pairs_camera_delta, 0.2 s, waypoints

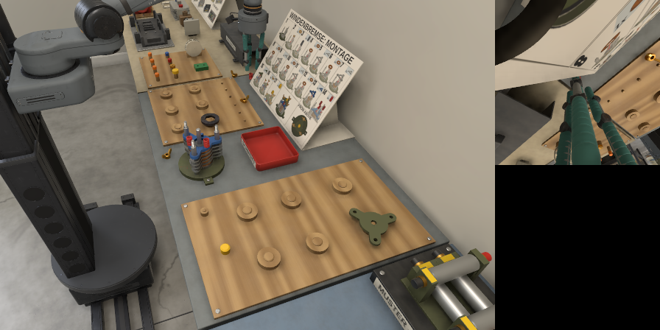R 14 -381 1353, -2 73 68, 30 65 -70, 30. Base. Camera 1549, 1 -73 -68

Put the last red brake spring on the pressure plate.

position x=+0 y=+10 z=+5 rotation rx=+0.1 ry=-5.5 rz=-5.1 | base forward=+0 left=+0 turn_left=+0.0
